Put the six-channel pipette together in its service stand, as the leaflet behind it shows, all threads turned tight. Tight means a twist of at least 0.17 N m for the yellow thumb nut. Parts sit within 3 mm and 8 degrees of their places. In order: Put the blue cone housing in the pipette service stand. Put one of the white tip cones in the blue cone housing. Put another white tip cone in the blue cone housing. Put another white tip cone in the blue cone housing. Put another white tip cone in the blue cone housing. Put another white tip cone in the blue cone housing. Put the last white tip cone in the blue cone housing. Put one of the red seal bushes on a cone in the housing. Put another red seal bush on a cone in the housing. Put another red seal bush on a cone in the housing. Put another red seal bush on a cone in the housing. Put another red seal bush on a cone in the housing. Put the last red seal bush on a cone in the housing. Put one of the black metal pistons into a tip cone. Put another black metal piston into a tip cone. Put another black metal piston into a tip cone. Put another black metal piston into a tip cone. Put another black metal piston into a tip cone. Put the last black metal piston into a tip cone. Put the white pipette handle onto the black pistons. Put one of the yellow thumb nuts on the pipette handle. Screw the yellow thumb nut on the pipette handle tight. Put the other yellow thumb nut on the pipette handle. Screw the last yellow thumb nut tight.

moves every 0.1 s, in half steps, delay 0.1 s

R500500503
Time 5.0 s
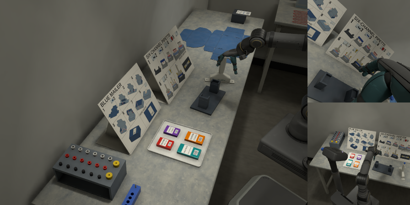C539 R589684536500600500430500572081t513490603i518589604m503590605e682637489

R500494503
R500484503e500484500
R501466501e500466500
R501448501e500450500
R501434501e500444500
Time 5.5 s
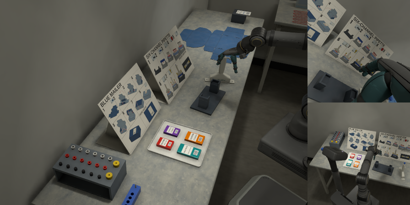C539 R589680536500600500430500572081t513490603i518589604m503590605e682633489

R500432503e500444500
R500438503e500444500
R500442503e500444500
R500446500e500444500
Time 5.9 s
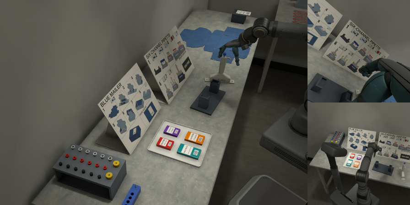C539 R589670536500600500430500572081t513490603i518589604m503590605e682624489

R500446500e500444500
R501448501e500444500
R500456503e500444500
R500470503e500458500
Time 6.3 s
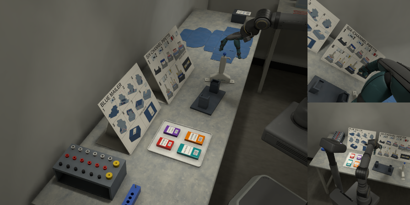C539 R589661536500600500430500572081t513490603i518589604m503590605e682615489

hold
hold
hold
hold
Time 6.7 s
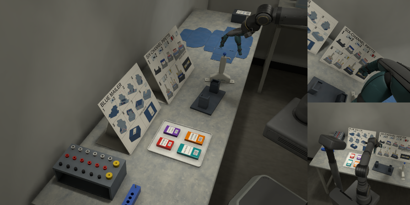C539 R589659536500600500430500572081t513490603i518589604m503590605e682612489

hold
B502505503
B504514507
B507523511
B509530515
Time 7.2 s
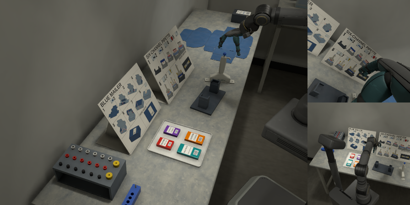C539 R584658532500600500429500570081t513490603i518589604m503590605e677612487

B511538518
B512545522
B514551525
B516556528
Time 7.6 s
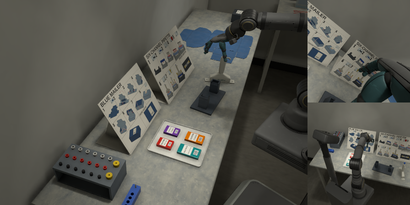C539 R564658515500600500425500566081t513490603i518589604m503590605e660612476

B517561530
B517564532
B518566533
B519567533
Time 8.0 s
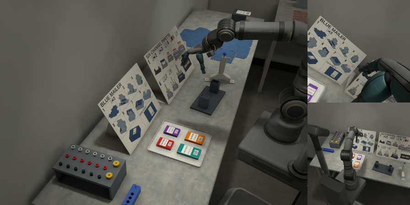C539 R536658489500600500419500558081t513490603i518589604m503590605e636612459

B519568533
B518567533
B517565532
B517561530
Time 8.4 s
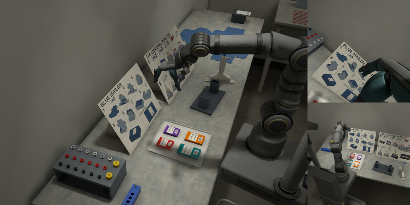C539 R510659458500600500413500550081t513490603i518589604m503590605e612612439

B516557528
B515552526
B513546523
B511539519
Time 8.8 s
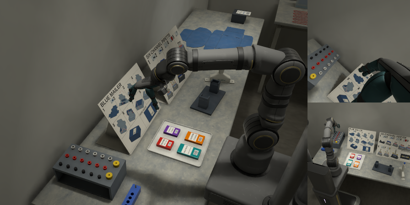C539 R491659432500600500410500543081t513490603i518589604m503590605e595612421

B509532516
B507524512
B505516508
hold
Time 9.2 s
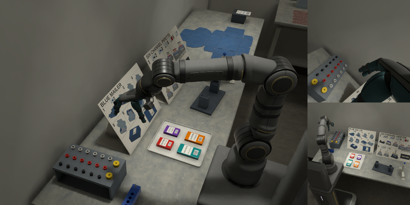C539 R483659420500600500408500540081t513490603i518589604m503590605e588612413

hold
hold
hold
hold
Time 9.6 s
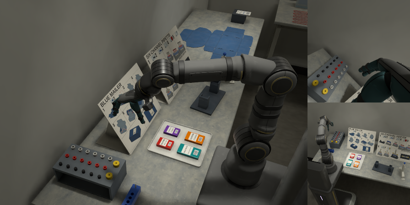C539 R483658419500600500408500540081t513490603i518589604m503590605e587612412

R499526487t500504501i500496501m500496500
R501556474t500510501i500490501m500490500
R500590455t500511501i500488501m500488500
R498610445t500513500i500488500m500488500
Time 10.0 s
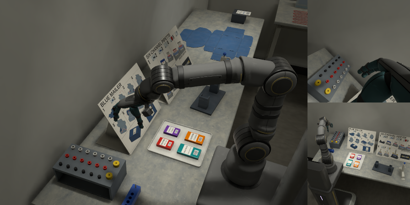C539 R483666415500600500408500540069t513498605i518579606m503581605e586612411

R498622439t500503500i500501500m500499500
R499626436t500510500i500494500m500496500
R500628434t500503500i500499500
R500630434t500504500i500497500m500495500
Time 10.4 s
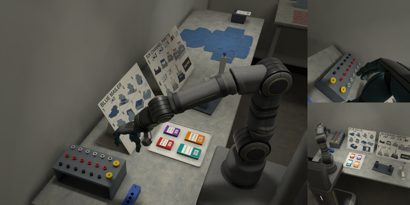C539 R483686405500600501408500540054t513508605i518573606m503575605e581612410

R501632435498498501500t500500499i500501500m500499500
R500632438t501515499i500491500m500496500
R500632444t499500500i500500499m500498500
R499632453t500502500i500499500m500498500
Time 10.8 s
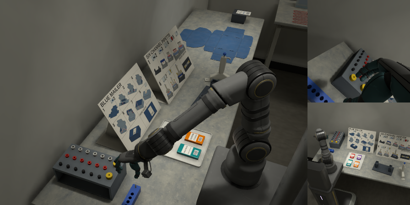C539 R483707395500600500408500539043t513515604i518569606m504571605e568614409

R500624466t500493500i500502500
R500608478t500496500
R500572489498498501500
R500538496
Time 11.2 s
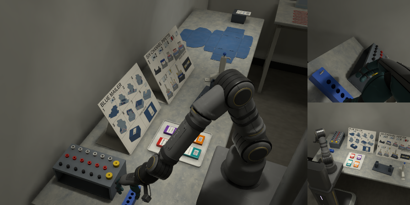C539 R483726390500600500408500539050t513509604i518571606m504571605e555620405

hold
R501502502500500500500
hold
hold
R488522509t500501500
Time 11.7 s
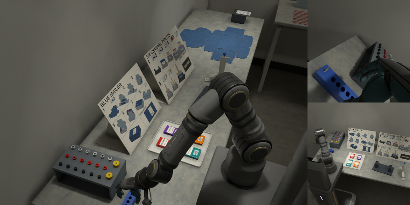C539 R483727390500600500408500538050t513509604i518571606m504571605e554620404

R477548513t500506500i500498500m500498500
R477570513500498500500t500501500i500499500
R485578510t500503500i500498500
R494572507t500498500
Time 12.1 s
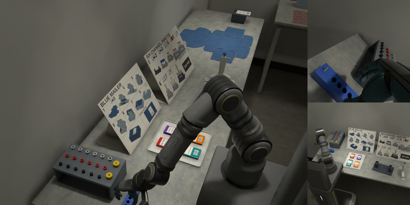C539 R480735391500600500408500538046t513511605i518570606m504569605e546625403

R497560503t500502500i500498500m500497500
R499538503t500504500i500496500m500495500
Ri500495500m500495500
Rt500504500i500495500m500495500
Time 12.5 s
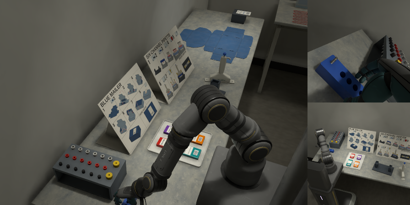C539 R479744392500600500407500538040t513513605i518567606m504566605e541630401

Rt500504500i500494500m500495500
Rt500504500i500494500m500495500
Rt500504500i500494500m500494500
Rt500502499i500498499m500499499
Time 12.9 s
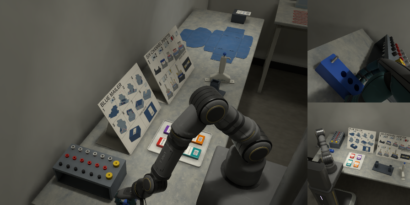C539 R480744392500600500407500538032t513517605i518561606m504561606e541630401

Rt500508499i500495499m500498499
Rt501514497i500493498m500497498
Rt501515497i500492498m500496499
Ri500490498m500495499
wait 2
R501498504t501514497
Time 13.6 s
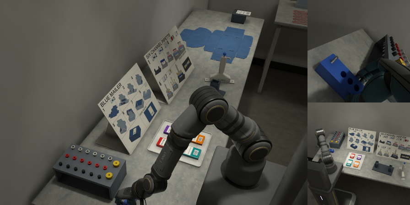C539 R480744392500600500407500538029t513518604i518559606m504560605e541630401

hold
hold
R501498502
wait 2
R495466504
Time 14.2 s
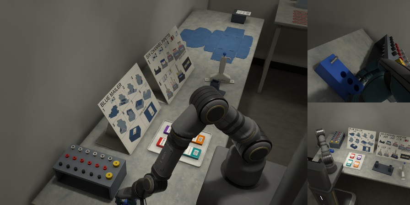C539 R480744392500600500407500538029t513518604i518559606m504560605e541630402

R491434510499500498500
R484400521
R481382535499502496500
R479374551498502494500
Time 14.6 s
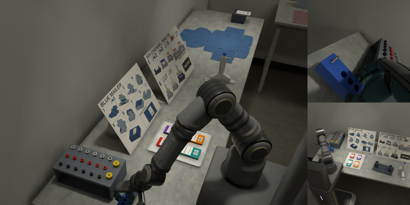C539 R478732394501600500408501538029t513518604i518559606m504560606e549623405

R479376570497502493500
R487388589496500491500
R499404603495500487500
R521428616494500485500
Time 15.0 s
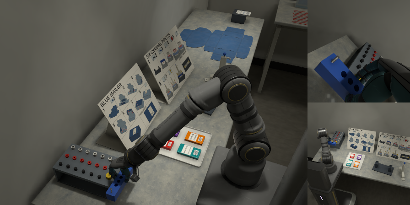C539 R475713407506600498408506539029t513518604i518559606m504560606e559617413

R539450624494502483500
R556468626493502481500
R567480626493502481500
R573486624493502481500
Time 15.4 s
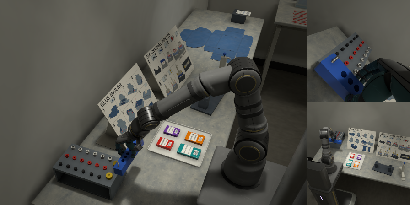C539 R483706427515599494410516540029t513518604i518559606m504560606e567615417

R575490625491502482500
R577492625491502482500
R578492622494502483500
R580494621494502485500
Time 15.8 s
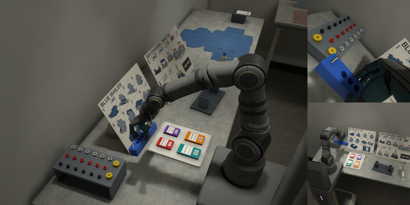C539 R495705447525596489413527540029t513518604i518559606m504560606e571614420

R580494621495502487500
R582496621495502487500
R584496620496502489500
R586498619
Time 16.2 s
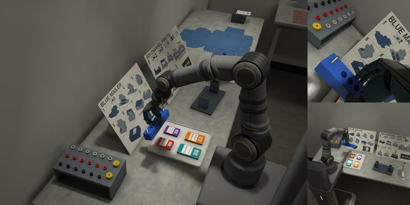C539 R508704467531594486415534541029t513518604i518559606m504560606e573614424

R586498619500502494500
R588500619
R587500617502502499500
R589500616503502501500
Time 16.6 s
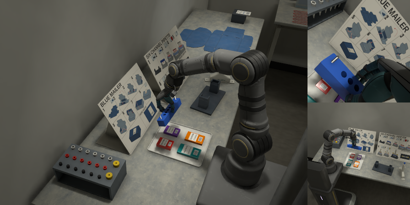C539 R522704486533593485417536541029t513518604i518559606m504560606e573616430

R589500616503504503500
R589502616504504505500t502514497i499491498m500495498
R591504615505502507500
R591506615505502509500
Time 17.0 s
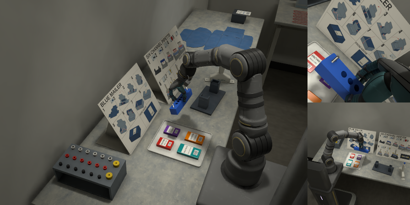C539 R537705505530594486416533543029t513518604i518559606m504560605e574618438

R591506615508502510500
R590506613509502512500
R592506613509502512500
R592508613509502514500
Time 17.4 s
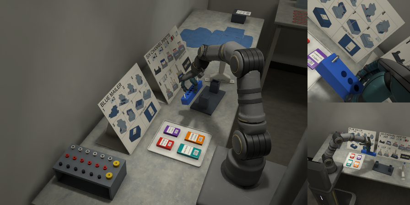C539 R551706524524596489415526545029t514518605i518559606m503560605e578624449

R590510613509502512500
R590512613509502512500
R588516614508502510500
R584524609508502510500
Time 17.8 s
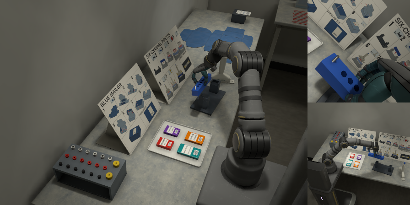C539 R565708543518598493414519547029t514518605i518559606m503560605e584634461

R575532602505504509500
R558542581
R542548559503502503500
R524538534
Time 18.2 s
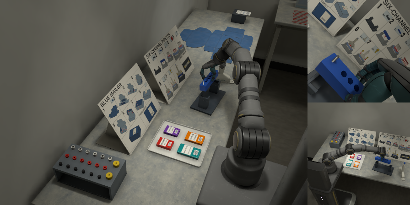C539 R576714557514599494414515549029t514518605i518559606m503560605e589652472

hold
hold
hold
hold
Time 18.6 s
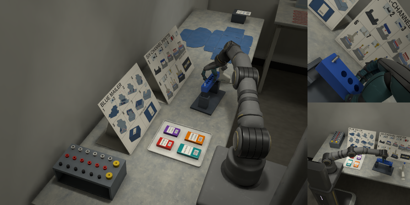C539 R577717559513599495414514549029t514518605i518559606m503560605e590656474

hold
hold
R497498499
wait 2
R497498499t500515497
R499502496
R500506496501500497500
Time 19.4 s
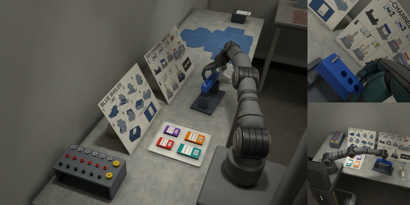C539 R577717559513599495414514549029t513518605i518559606m503560605e590656474

R500510494501498497500
R502512493
R502512493502498499500
R502512493504498499500
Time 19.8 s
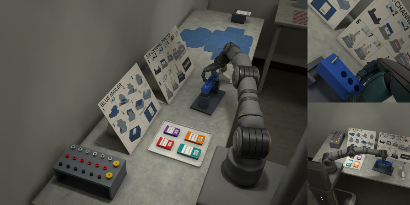C539 R577719558514599496414515548029t513518605i518559606m503560605e590655473

R502512493
R500512494
R499512496
R499512496
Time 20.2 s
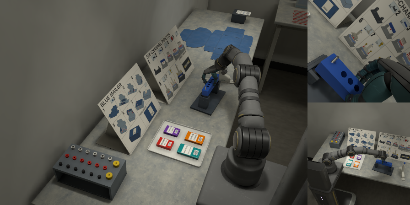C539 R578721557515599498413514548029t513518605i518559606m503560605e590653473

R497510497
R495506493
R496502495498500501500
R497502497494500502500
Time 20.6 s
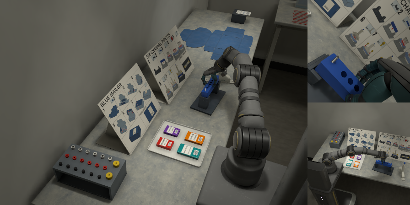C539 R577723557515599497413514548029t513518605i518559606m503560605e590653472

R496502501
R495504504
R496504501502500506500
R500506500506500511500
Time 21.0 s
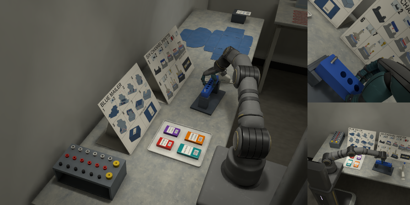C539 R577724557513599496413514548029t513518605i518559605m503560605e590655473

R502506499508500516500
R504510499508500516500
R504510499508500514500
R504512499506500511500
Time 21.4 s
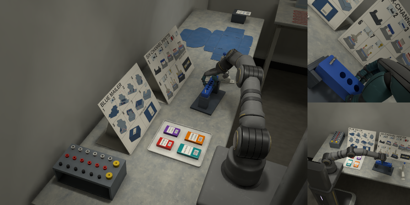C539 R578725557505600500412504548029t512517605i518559605m503559605e594654472

R504510499505500507500
R502512499
R502514499
R498500501
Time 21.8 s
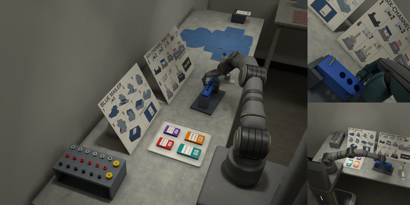C539 R578725557502600502412500548029t512517605i518559605m503559605e595653472

R500498500
hold
hold
hold
hold
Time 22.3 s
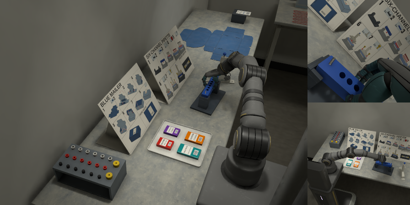C539 R578725557502600502412501548029t512518605i518559605m503560605e595653472

R500476500
R500456500
R500454500
hold
Rt503515497m500496500
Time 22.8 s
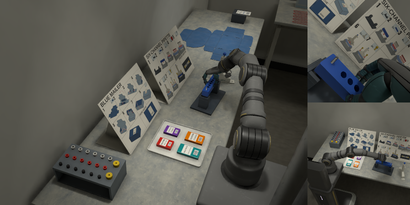C539 R578720557502600502412501548029t512518605i518559606m503560605e595651471

hold
hold
hold
R496496501494502496500
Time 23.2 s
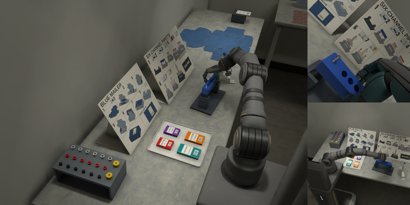C539 R578719557502600502412501548029t514518605i518559606m503560606e595651471

R493492505486506490500
R490492508480508486500
R493494509477508485500
R494496507483506489500t500515496m501496498
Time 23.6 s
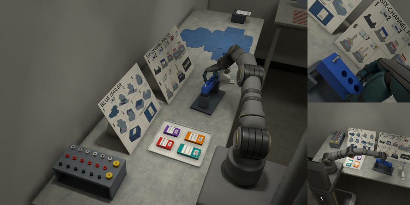C539 R577718557507600494414509550029t514518605i518559606m503560606e592656474

hold
hold
hold
hold
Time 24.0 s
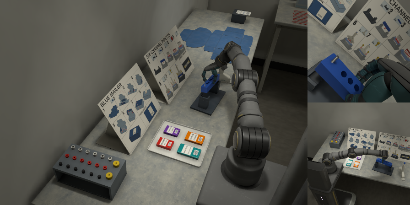C539 R577718558510599488415515551029t513518604i518560606m504560605e590660475

hold
R499500498502498499500
R501504497506498498500
R500508496509498496500
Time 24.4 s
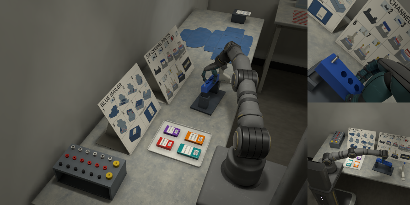C539 R577718558510599489415515551029t513518604i518560606m504560605e590659475

R502512495511496496500
R502512495513496495500
R502512495513496495500
R502512495511498496500
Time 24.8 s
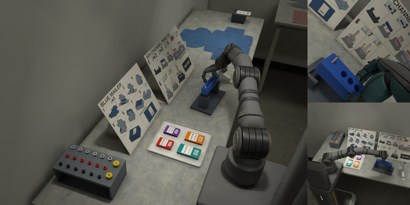C539 R578720557512599495415513550029t513518604i518560606m504560605e591653473

R502512495
R501512497
R499510496
R495506493
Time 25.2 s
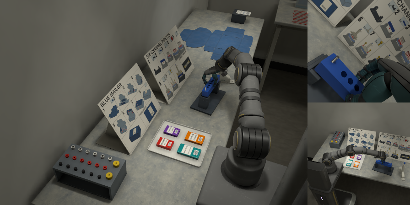C539 R578722557514599499414512550029t513518604i518560606m504560605e591651472

R495504493498500501500
R497502497496500501500
R496502501494500502500
R495502504t502514497
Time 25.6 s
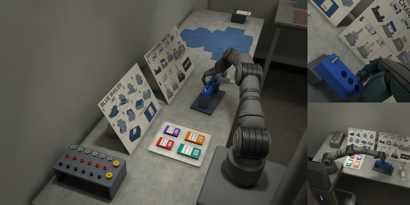C539 R578723556513599498414513550029t513518604i518560606m504560605e591652472

R497502503502500506500
R500504500506500511500
R504508499509500514500
R505508496510500515500
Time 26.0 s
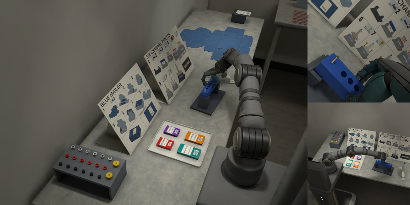C539 R578724557510600499414509550029t513518604i518559606m504560605e593652472

R506508498509500514500
R505508496507500512500
R504510499
R502510499
